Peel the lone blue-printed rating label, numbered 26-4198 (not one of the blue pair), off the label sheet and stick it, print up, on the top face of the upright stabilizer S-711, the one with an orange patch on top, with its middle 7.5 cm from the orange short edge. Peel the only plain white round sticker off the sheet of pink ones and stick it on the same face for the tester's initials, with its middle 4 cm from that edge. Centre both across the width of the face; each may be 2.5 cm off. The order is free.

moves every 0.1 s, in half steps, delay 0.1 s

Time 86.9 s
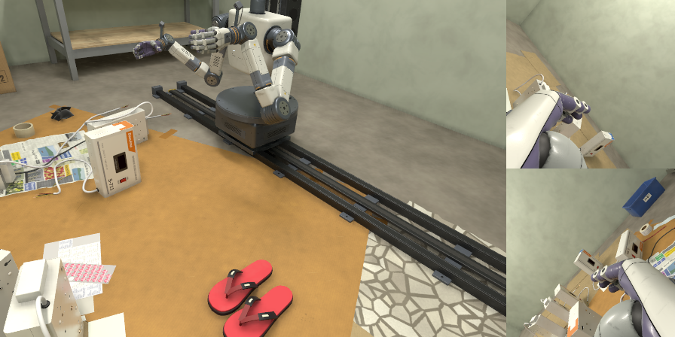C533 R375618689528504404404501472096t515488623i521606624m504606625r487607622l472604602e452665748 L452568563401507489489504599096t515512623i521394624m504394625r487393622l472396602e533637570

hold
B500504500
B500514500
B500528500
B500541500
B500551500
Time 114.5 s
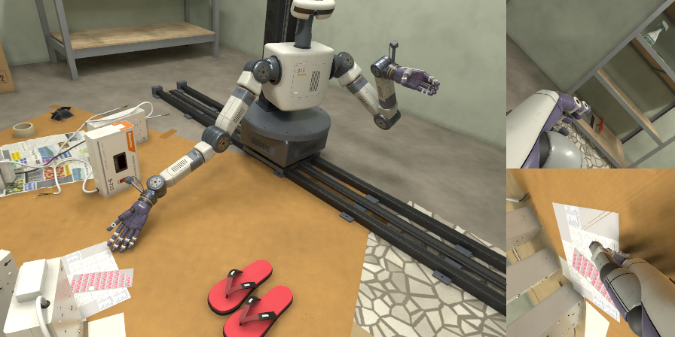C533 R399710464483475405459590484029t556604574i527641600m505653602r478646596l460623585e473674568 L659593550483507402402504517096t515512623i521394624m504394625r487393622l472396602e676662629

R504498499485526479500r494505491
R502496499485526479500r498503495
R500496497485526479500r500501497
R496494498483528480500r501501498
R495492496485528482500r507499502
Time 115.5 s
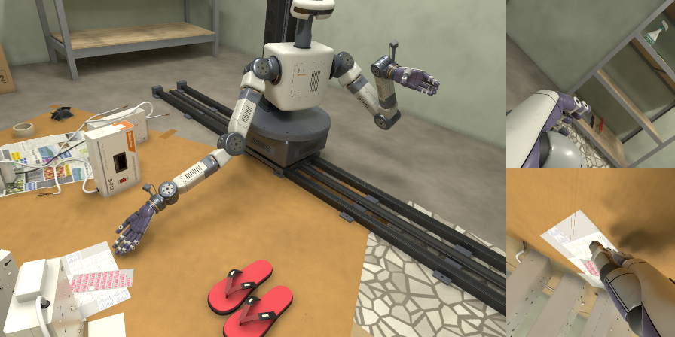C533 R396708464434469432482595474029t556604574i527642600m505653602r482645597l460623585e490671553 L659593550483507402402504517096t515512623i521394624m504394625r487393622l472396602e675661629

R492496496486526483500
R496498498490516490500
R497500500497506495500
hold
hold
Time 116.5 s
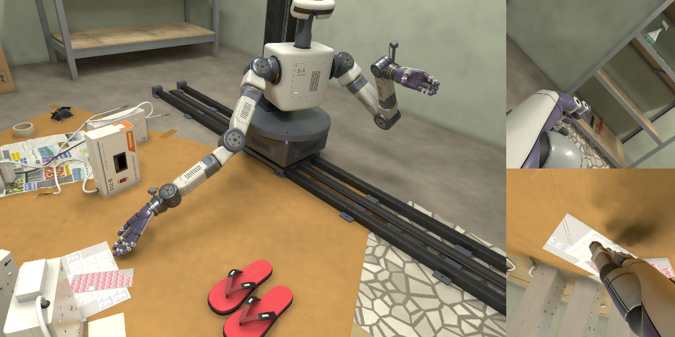C533 R394707463421472446488594469029t556604574i527642599m505653602r483645597l460623585e490665547 L659593550483507402402504517096t515512623i521394624m504394625r487393622l472396602e676662629

R493500510 B506502500
R488500514 B507502500
R486500515 B509503500
R484500516 B511503500
R482498520 B512503500
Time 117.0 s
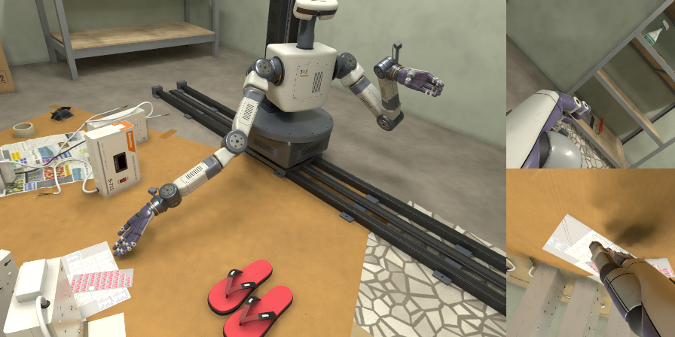C533 R394707464421472446488594468029t556604574i527642599m505653602r483645597l460623585e493665545 L661593547483507402402504517096t515512623i521394624m504394625r487393622l472396602e678662627

R481500521 B513504500
R480500524 B514504500
R478502525 B514504500
R478502525 B515505500
R477498523 B515505500
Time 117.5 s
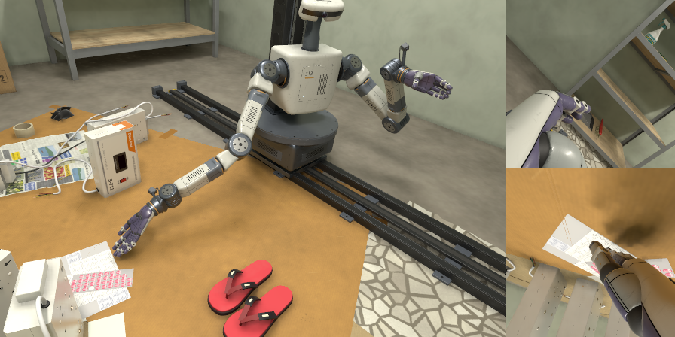C533 R394707464421472446488594469029t556604574i527642599m505653602r483645597l460623585e497666541 L667593541483507402402504517096t515512623i521394624m504394625r487393622l472396602e683662621

R476500525 B516504500
R477500526 B516504500
R477502526 B516505500
R477498526 B515505500
R477500523 B514504500
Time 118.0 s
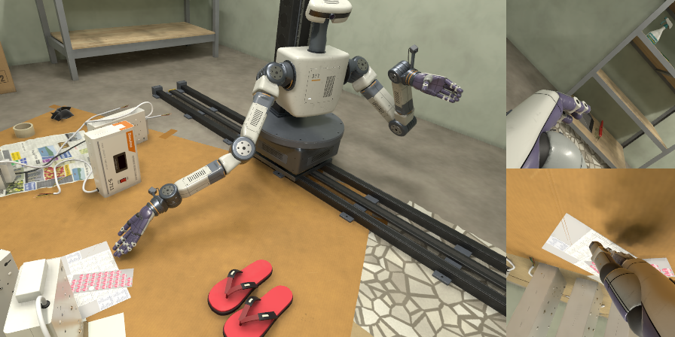C533 R394707463421472446488594469029t556604574i527642599m505653602r483645597l460623585e501667536 L673593534483507402402504517096t515512623i521394624m504394625r487393622l472396602e689662614

R481498521 B513504500
R481500521 B513504500
R484500519 B512503500
R485502518 B511503500
R488500514 B509503500
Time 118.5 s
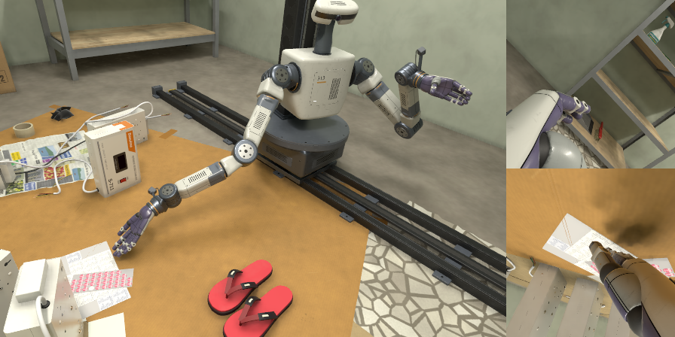C533 R394707463421472446488594469029t556604574i527642599m505653602r483645597l460623585e503668532 L678593529483507402402504517096t515512623i521394624m504394625r487393622l472396602e694662609

R488500514 B508503500
R490500510 B506502500
R493500507 B504501500
R496500505 B503500500
hold
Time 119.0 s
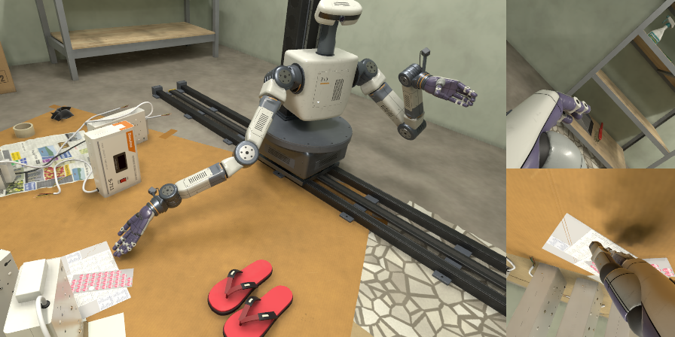C533 R394707463421472446488594469029t556604574i527642599m505653602r483645597l460623585e504668530 L680593526483507402402504517096t515512623i521394624m504394625r487393622l472396602e697662606

hold
hold
hold
hold
hold
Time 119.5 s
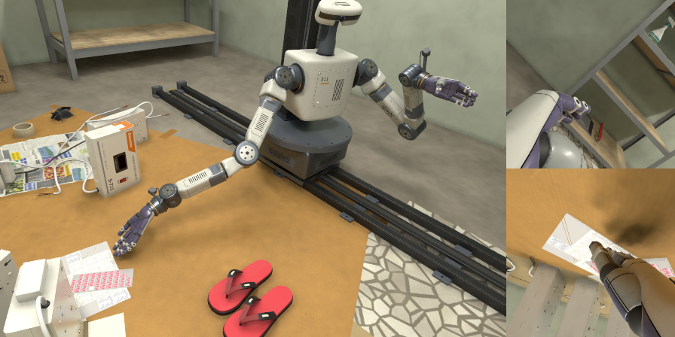C533 R394707463421472446488594469029t556604574i527642599m505653602r483645597l460623585e505668530 L680593526483507402402504517096t515512623i521394624m504394625r487393622l472396602e697662606

hold
hold
hold
Ri500501498
hold
Ri500502497
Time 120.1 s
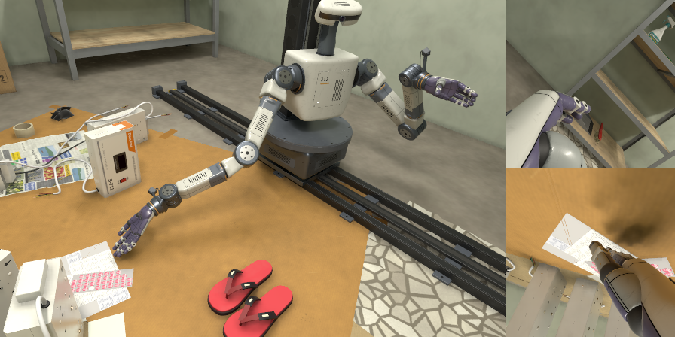C533 R394707463421472446488594469029t556604574i527642599m505653602r483645597l460623585e505668530 L680593526483507402402504517096t515512623i521394624m504394625r487393622l472396602e697662606

Ri500503497
hold
Ri500503497
Ri500502497
hold
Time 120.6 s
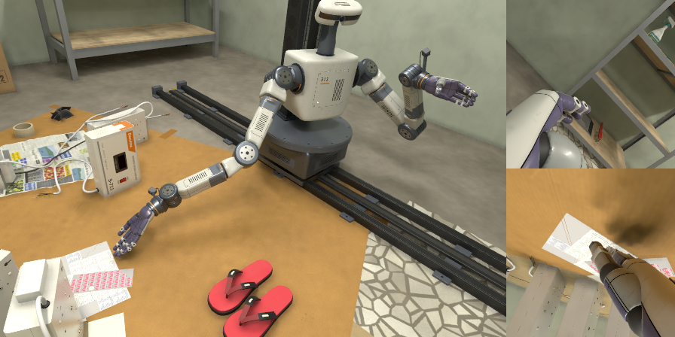C533 R394707463421472446488594469030t556604574i527644597m505653602r483645597l460623585e505668530 L680593526483507402402504517096t515512623i521394624m504394625r487393622l472396602e697662606

hold
Ri500501498
hold
hold
R498502497
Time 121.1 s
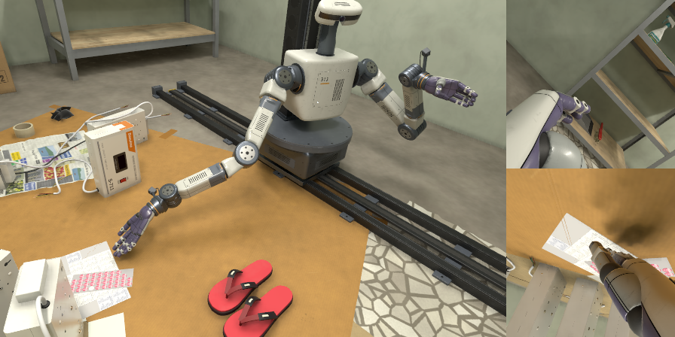C533 R394707463421472446488594469029t556604574i526642600m505653602r483645597l460623585e505668530 L680593526483507402402504517096t515512623i521394624m504394625r487393622l472396602e697662606

R494504492501498502500i501502497
R492504489
R492504489502498503500
R491504487
R492506489503498500500
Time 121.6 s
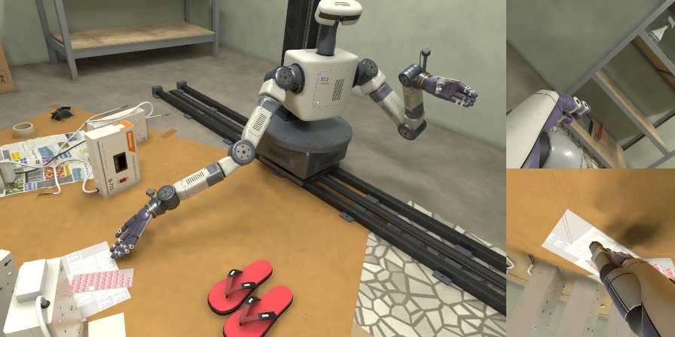C533 R392708461422471445487594469028t556604574i527641600m505653602r483645597l460623585e500668532 L680593526483507402402504517096t515512623i521394624m504394625r487393622l472396602e697662606

R492494481501496502500e463494521
R492486474498496504500e450494533
R495502482501496502500e442490539
R500526497506498498500e449484531
R503530500e458476517
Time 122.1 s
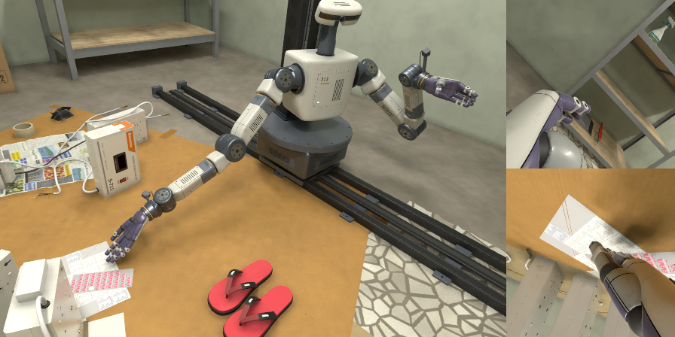C533 R391708456423471443486594470028t556604574i527641600m505653602r483645597l460623585e489666539 L680593526483507402402504517096t515512623i521394624m504394625r487393622l472396602e697662606

R499520506e466474507
R493510510500500500500e475480503
R489504512
R491504509
R494502509
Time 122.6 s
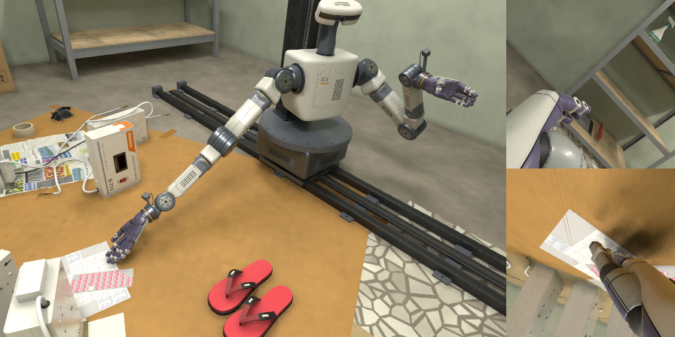C533 R389712459423471443486595471028t556604574i527641600m504652603r483645597l460623585e482661541 L680593526483507402402504517096t515512623i521394624m504394625r487393622l472396602e697662606

R494502509m501502498
R495502511
R497502510m501502497
R498502514m501502497e511526519
R500494510500498500500e525532512
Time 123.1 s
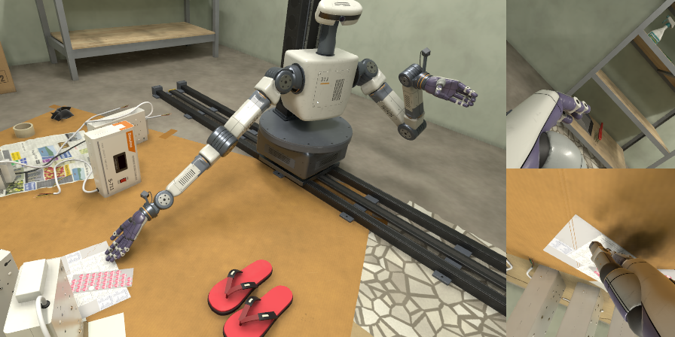C533 R388712461423472443486595471028t556604574i527641600m504652604r483645597l460623585e481663544 L680593526483507402402504517096t515512623i521394624m504394625r487393622l472396602e697662606

R498490511498498501500e536532499
R496498522501500502500m501502498e542526487
R494508536m500500501e542526487
R494508541e537524493
R495504538500502500500e530524501
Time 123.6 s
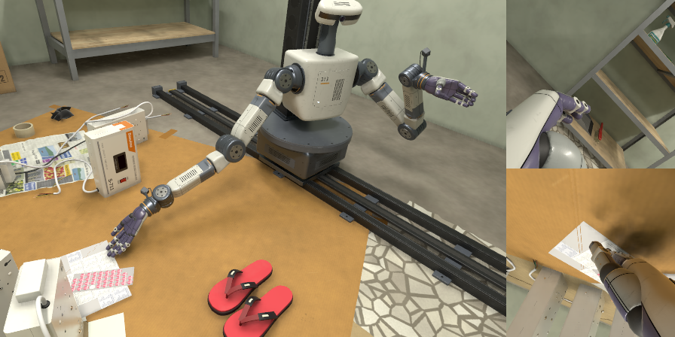C533 R387711467424471442486595471028t556604574i527641600m504653603r483645597l460623585e489670544 L680593526483507402402504517096t515512623i521394624m504394625r487393622l472396602e697661606

R495502535e523520505
R496502530e517516507
R497502524500502500500m501502497e513512508
R499502516m501502497e506508505
Rm501503496
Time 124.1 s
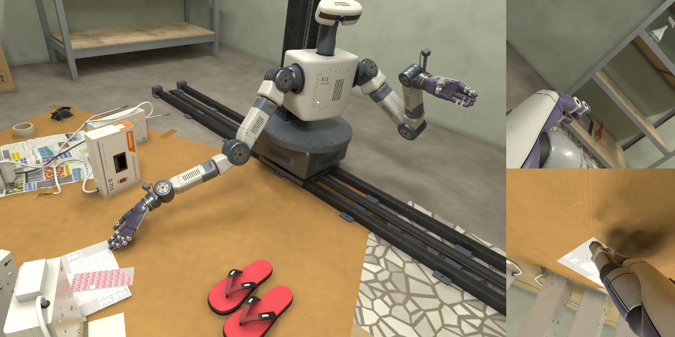C533 R386712474423472443486595471027t556604574i527641600m504651605r483645597l460623585e495675545 L680593526483507402402504517096t515512623i521394624m504394625r487393622l472396602e697662606

hold
Rm501503495
Rm501503495
Rm501503494
Rm501504493
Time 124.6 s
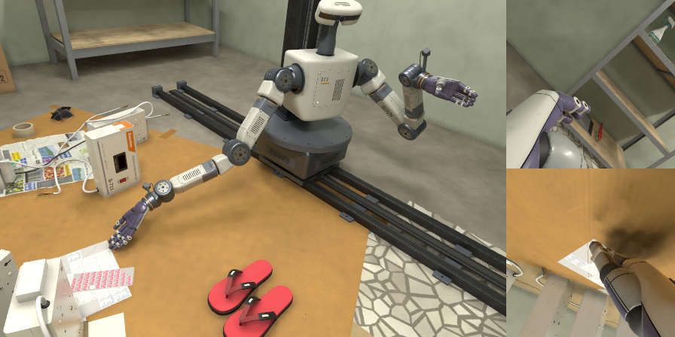C533 R386712475423472443486595471027t556604574i527641600m505651605r483645597l460623585e495675545 L680593526483507402402504517096t515512623i521394624m504394625r487393622l472396602e697662606

Rm500504493
Rm500504492
Rm500505491
Rm500505491
Ri498490510
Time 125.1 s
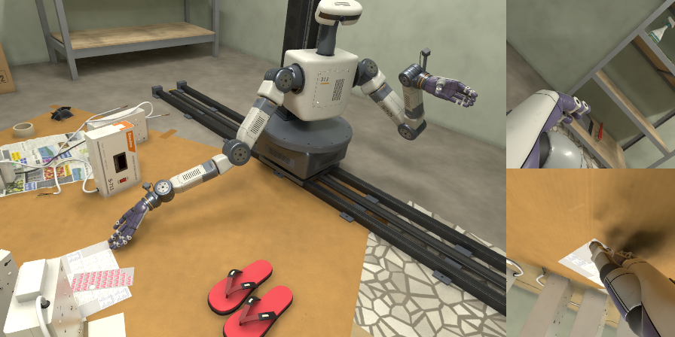C533 R386712475423471443486595471028t556604574i527641600m504652601r483645597l460623585e495675545 L680593526483507402402504517096t515512623i521394624m504394625r487393622l472396602e697662606

Ri496487512
Ri497487511
Ri498487509
Ri499489507
hold
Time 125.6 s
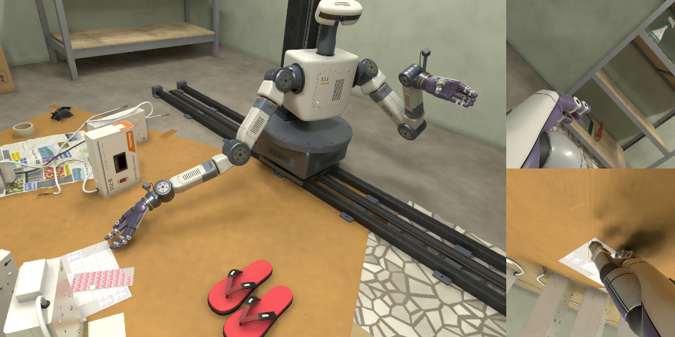C533 R386711475423471443486595471019t556604574i523623616m504653600r483645597l460623585e495675545 L680593526483507402402504517096t515512623i521394624m504394625r487393622l472396602e697662606

hold
hold
hold
hold
R501494492494506492500
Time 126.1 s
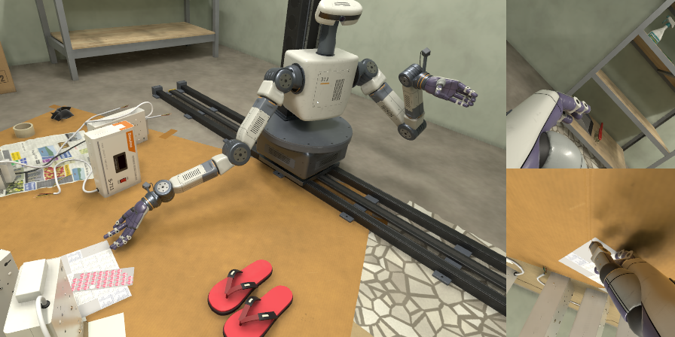C533 R386711475423471443486595471017t556604574i523618619m504653600r483645597l460623585e495675545 L680593526483507402402504517096t515512623i521394624m504394625r487393622l472396602e697662606

R502486482487512485500
R504490470482516481500
R500500466480518482500
R501510463480518482500
R500510461481516484500
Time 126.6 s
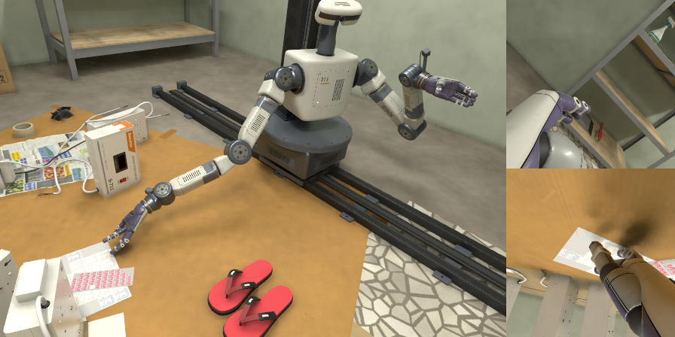C533 R386710469414475456494591460019t556604574i523618619m504657595r483645597l460623585e497670537 L680593526483507402402504517096t515512623i521394624m504394625r487393622l472396602e697662606

R500506466488508489500
R498514487
R498522501500500497500
R499522506e461474510
R496514505m502501498e471474501
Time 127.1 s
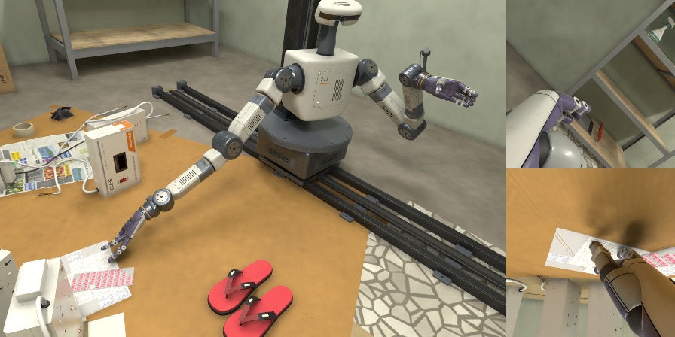C533 R386713465410478463497589454018t556604574i523618619m503655597r483645597l460623585e486664540 L680593526483507402402504517096t515512623i521394624m504394625r487393622l472396602e697662606

Re487486499
R501508502503500500500m504503496
hold
hold
hold
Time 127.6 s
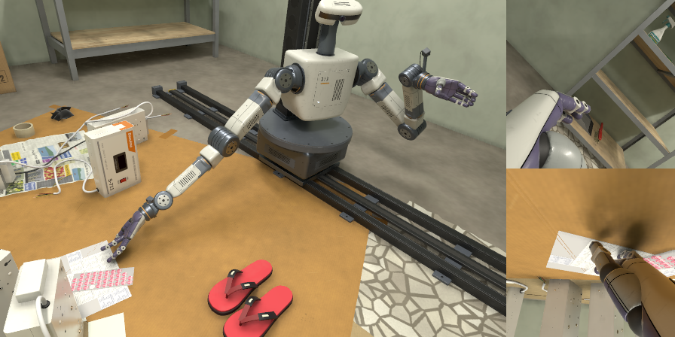C533 R385714465410478463497589454017t556604574i523618619m500653599r483645597l460623585e482660540 L680593526483507402402504517096t515512623i521394624m504394625r487393622l472396602e697662606

hold
hold
hold
hold
hold
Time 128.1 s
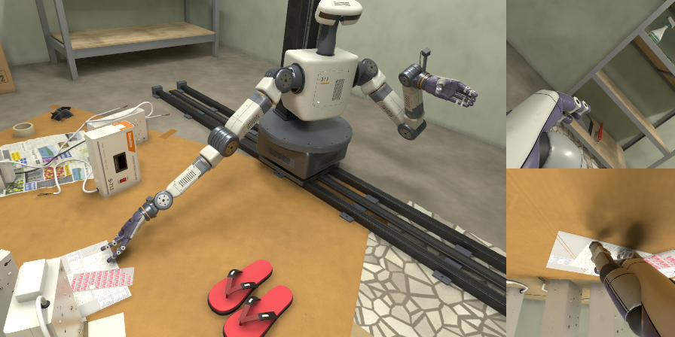C533 R385714465410478463497589454017t556604574i523618619m500653599r483645597l460623585e482660540 L680593526483507402402504517096t515512623i521394624m504394625r487393622l472396602e697662606

R499506506
R496508508
R494508512
R494506512
R494506512
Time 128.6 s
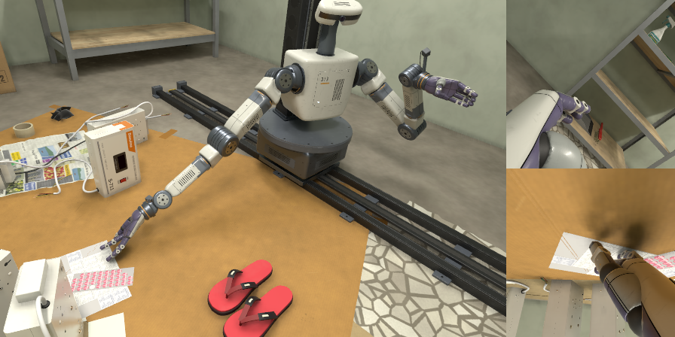C533 R384714467410478463497588453017t556604574i523618619m500653599r483645597l460623585e482661541 L680593526483507402402504517096t515512623i521394624m504394625r487393622l472396602e697662606

R495506511503500500500
R497508510
R498506511
R499506516
R498506521
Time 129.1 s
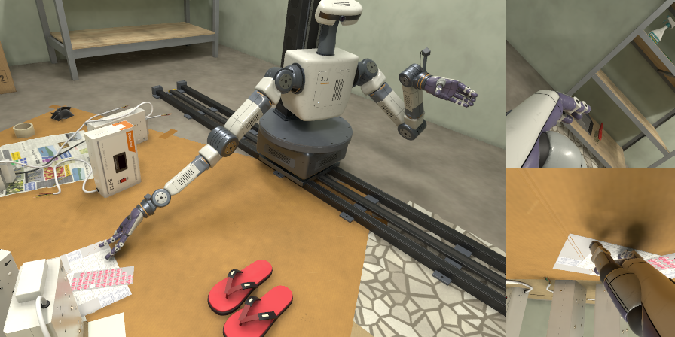C533 R382714470410478463497588453017t556604574i523618619m500654598r483645597l460623585e481662543 L680593526483507402402504517096t515512623i521394624m504394625r487393622l472396602e697662606

R497502524
R496504530e540528491
R495508535e536522489
R497508537
R495508535
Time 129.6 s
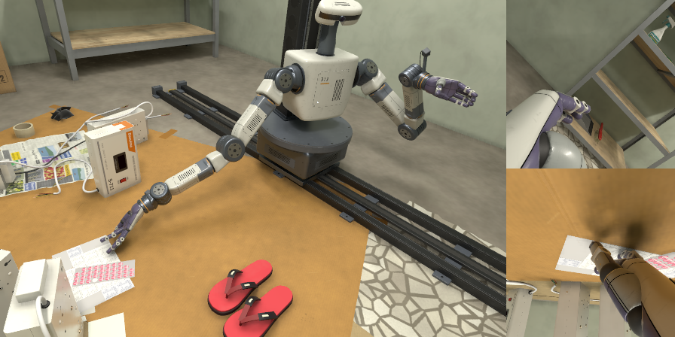C533 R381714476410478463498588453017t556604574i523618619m500654598r483645597l460623585e489670543 L680593526483507402402504517096t515512623i521394624m504394625r487393622l472396602e697662606

R496508532
R496506530
R501508522
R500508514
hold
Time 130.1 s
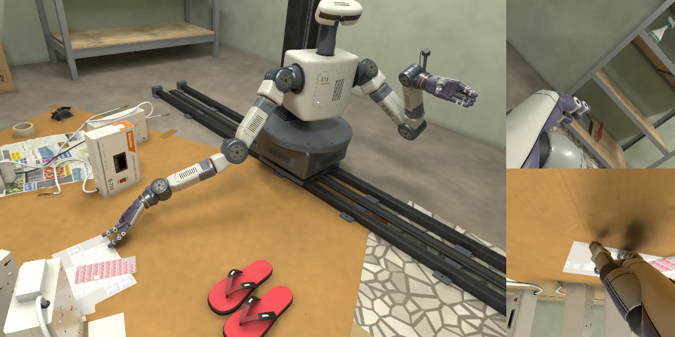C533 R380714482410478463497588453017t556604574i523618619m500653599r483645597l460623585e493673544 L680593526483507402402504517096t515512623i521394624m504394625r487393622l472396602e697662605

hold
hold
hold
hold
hold
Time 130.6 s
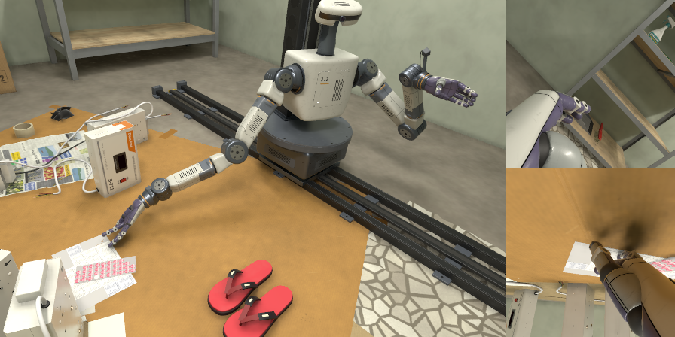C533 R380714483410478463498588453017t556604574i523618619m500653599r483645597l460623585e493673544 L680593526483507402402504517096t515512623i521394624m504394625r487393622l472396602e697662605

hold
hold
hold
R501506502
Re505492487
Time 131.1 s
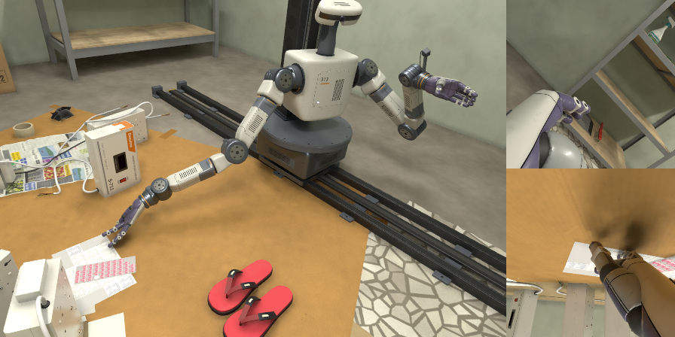C533 R380714483410478463498588453017t556604574i523618619m500653599r483645597l460623585e493673544 L680593526483507402402504517096t515512623i521394624m504394625r487393622l472396602e697662605

Re507488475
Re508484473
Re505482472
Re503480473
R502500499
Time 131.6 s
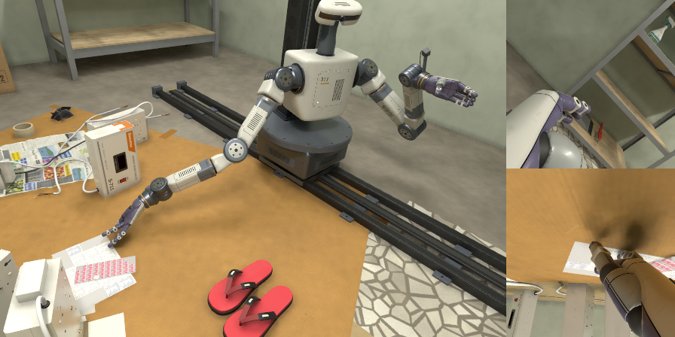C533 R380714483410478463498588453017t556604574i523618619m501653599r483645597l460623585e494670539 L680593526483507402402504517096t515512623i521394624m504394625r487393622l472396602e697662605

R501486494e508482473
R498482480
R494488453
R494500443501500502500e447472515
R495508465e445474522
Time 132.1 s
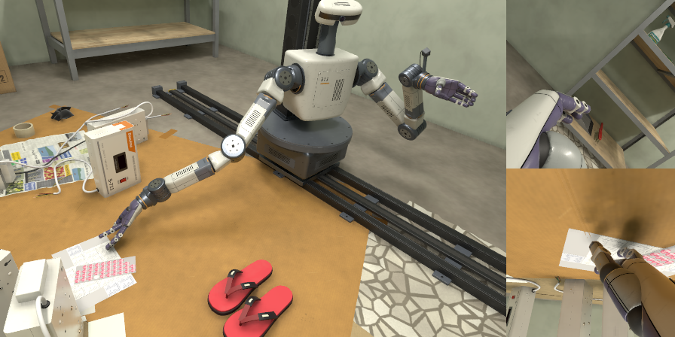C533 R379711476410478463497589454019t556604574i523618619m505657595r483645597l460623585e492665535 L680593526483507402402504517096t515512623i521394624m504394625r487393622l472396602e697662606

R495518489e450476523
R495526503500500497500e450474526
R500518503e451474527
R500508500e466482521
R499506506
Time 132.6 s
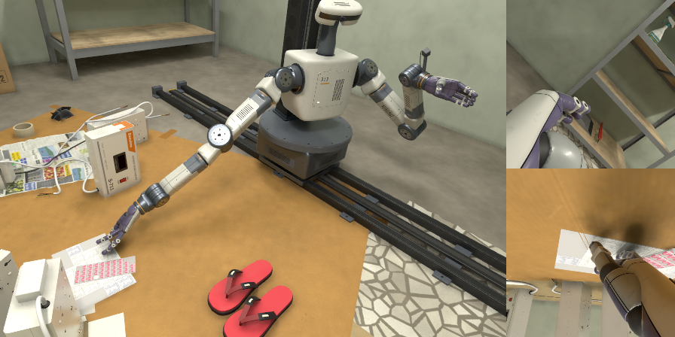C533 R378714473410478463497589454016t556604574i523618619m502652600r483645597l460623585e479658540 L680593526483507402402504517096t515512623i521394624m504394625r487393622l472396602e697662605

R495506511
R494504512e501504502
R492504513
R492504513
R493506515
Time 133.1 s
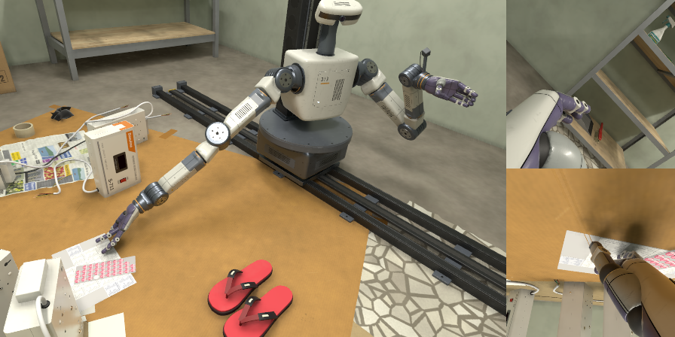C533 R377714475410479463498588453017t556604574i523618619m500653599r483645597l460623585e477657543 L680593526483507402402504517096t515512623i521394624m504394625r487393622l472396602e697661606

R492506516e507510503
R490510524e520524498
R493508525504500502500e535538497
R497506527e536544506
R498504526e532544514
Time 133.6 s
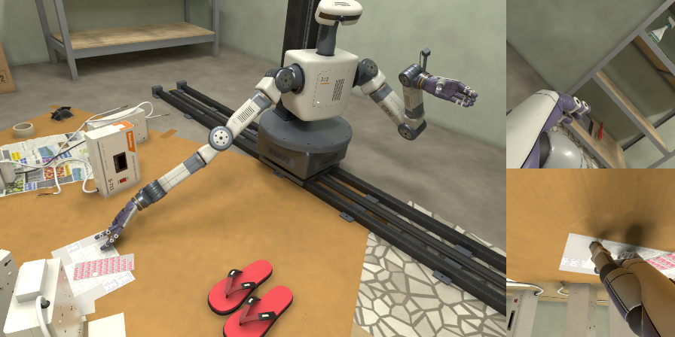C533 R374715480410478463498588453016t556604574i523618619m498652600r483645597l460623585e479660543 L680593526483507402402504517096t515512623i521394624m504394625r487393622l472396602e697662606

R498504528e524538520
R498504528e518532522
R498504528e514526520
R497504527
R497506524
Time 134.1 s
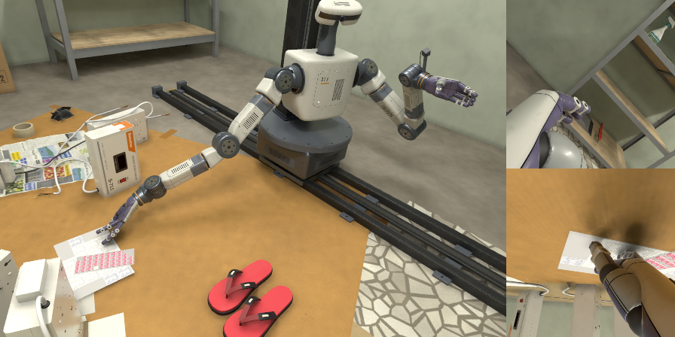C533 R373714487410478463497588453017t556604574i523618619m500653599r483645597l460623585e484668548 L680593526483507402402504517096t515512623i521394624m504394625r487393622l472396602e697661606

R498506518
R499506513
hold
hold
hold
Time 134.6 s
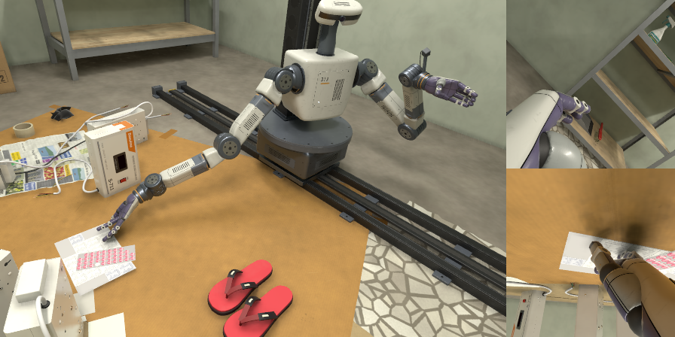C533 R372714490410478464497588453017t556604574i523618619m500653599r483645597l460623585e485671549 L680593526483507402402504517096t515512623i521394624m504394625r487393622l472396602e697662606

hold
R505492487512496506500
R511480470520490515500
R514478458524488517500
R514482454524488517500
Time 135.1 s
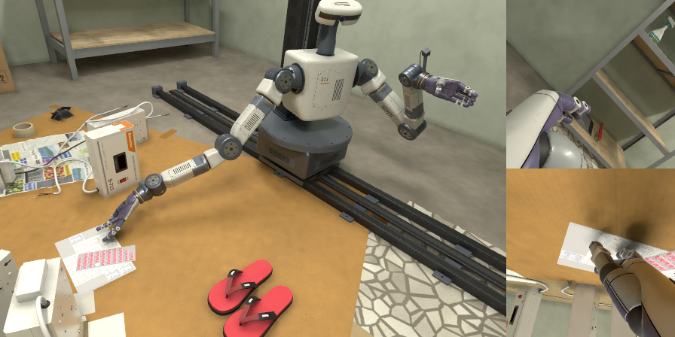C533 R374712486413476458493592461018t556604574i523618619m504655596r483645597l460623585e487671548 L680593526483507402402504517096t515512623i521394624m504394625r487393622l472396602e697662606

R513484449522488517500
R513488452520488515500
R511498463512492511500
R505510482
R500516497e463486531
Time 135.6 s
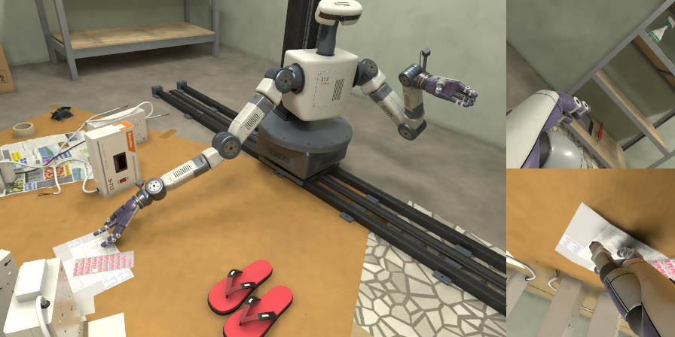C533 R377709474420473447485595474019t556604574i523618619m505657595r483645597l460623585e485667545 L680593526483507402402504517096t515512623i521394624m504394625r487393622l472396602e697662606

R500516503e462484529
R502512503e483494514
R505508504e515512497
R507506507502500499500e536524485
R509506509e543524477
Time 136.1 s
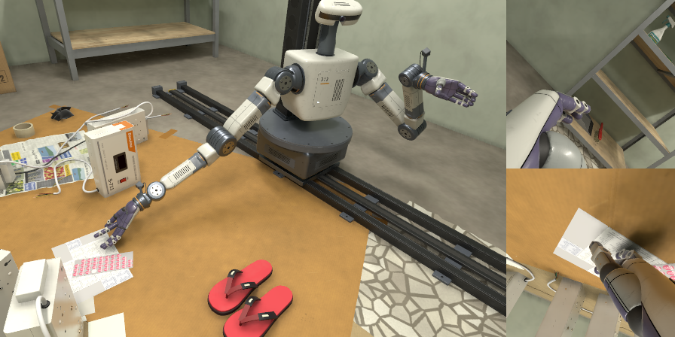C533 R377711475420473447485595474017t556604574i523618619m504654599r483645597l460623585e480665549 L680593526483507402402504517096t515512623i521394624m504394625r487393622l472396602e697662605

R510506510e543518474
R512508511502500499500e538518478
R514508512
R516508513503500498500
R518506515
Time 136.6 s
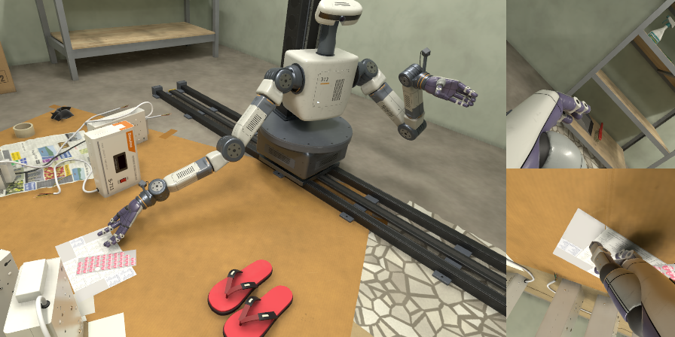C533 R380711477420473447485595475017t556604574i523618619m504653599r483645597l460623585e489670544 L680593526483507402402504517096t515512623i521394624m504394625r487393622l472396602e697662605

R522506514502500496500
R524508517502500496500
R532506521504500495500
R538506527
R542506529504502495500
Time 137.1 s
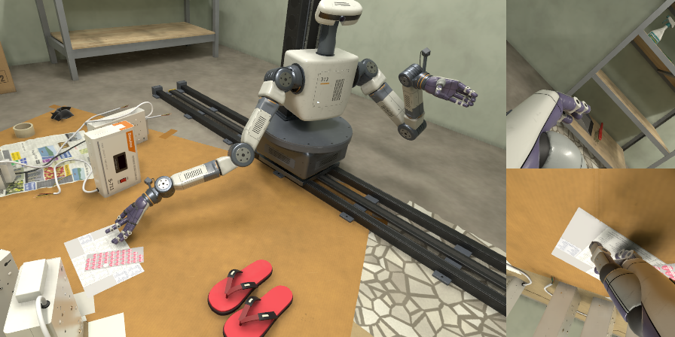C533 R386711481420476446487596476017t556604574i523618619m504653599r483645597l460623585e500675541 L680593526483507402402504517096t515512623i521394624m504394625r487393622l472396602e697662605

R540508528504502495500
R527508518
hold
hold
hold
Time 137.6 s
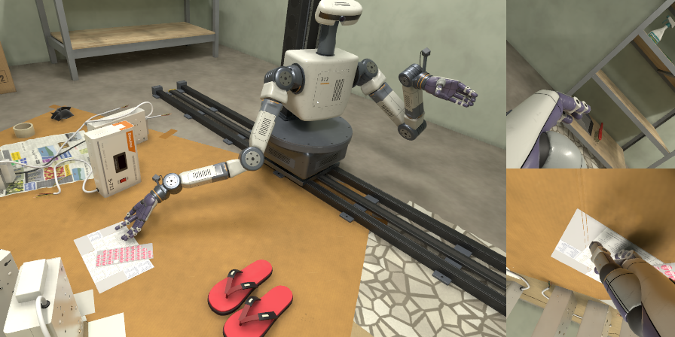C533 R392711485419478446488597478016t556604574i523618619m505653600r483645597l460623585e510677538 L680593526483507402402504517096t515512623i521394624m504394625r487393622l472396602e697662605

R502478503
R502454503
R501458504
R500484503
hold
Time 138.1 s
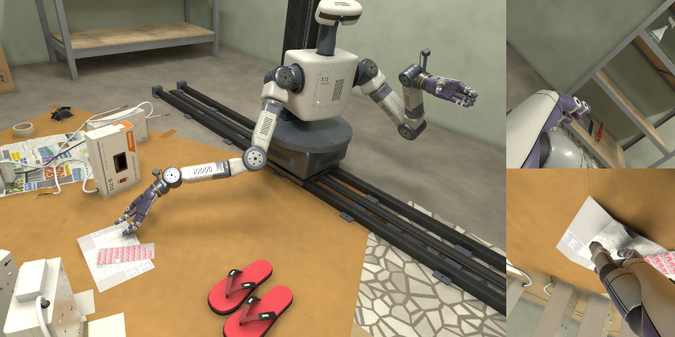C533 R392705486419479446489597478019t556604574i523618619m505657595r483645597l460623585e513675534 L680593526483507402402504517096t515512623i521394624m504394625r487393622l472396602e697662605

R500500500
hold
Ri500499501
Rt501499501i500492503m500494506r500498502
Rt504497503i500477500m500475518r501485511l501495505
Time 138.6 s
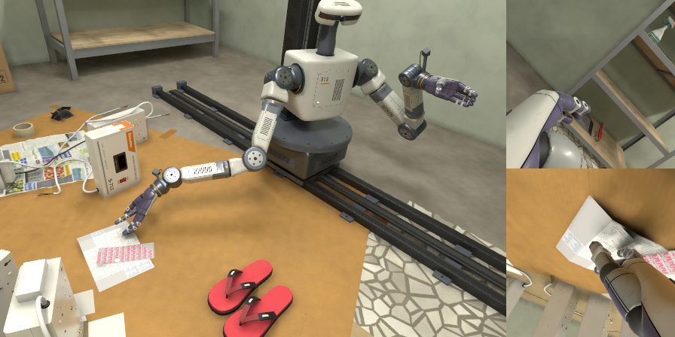C533 R392705486419479446489597478018t556604574i523617619m505657595r483645597l460623585e513675534 L680593526483507402402504517096t515512623i521394624m504394625r487393622l472396602e697662605

Rt507494504i500466491m500448521r503460517l504479513
Rt505495503i501475484m500442509r503447507l506463511
Ri501490485m500462498r502455496l506458502
Rt503497501m500481497r501476494l504470494
Rt502498502i500500497m500491498r501491497
